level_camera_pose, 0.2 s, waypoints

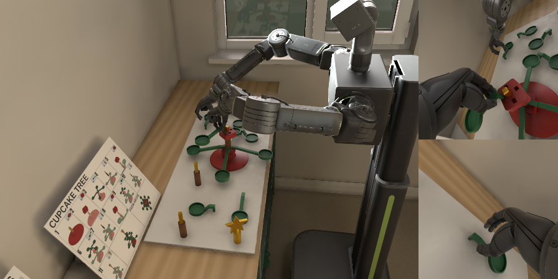R -89 921 1502, 0 100 0, -98 0 20, 36, tips 13 15 104, 20 64 105, 6 63 105, -8 34 55, -18 33 50. L -22 806 1237, -7 100 -3, 59 2 -80, 7, tips 12 -27 104, 21 -46 106, 6 -47 106, -8 -36 47, -18 -35 42. Base. Camera 991, -4 57 82, 100 8 0
R478730625500600500402500520036t500500500i500500500m500500500r500500500l500500500 L495702559493600497559502420007t500500500i500500500m500500500r500500500l500500500 B500500500

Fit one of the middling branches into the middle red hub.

Rt500499500m500499500r500500499 L495703559493600497559502420000t502484495i498509496m499507496
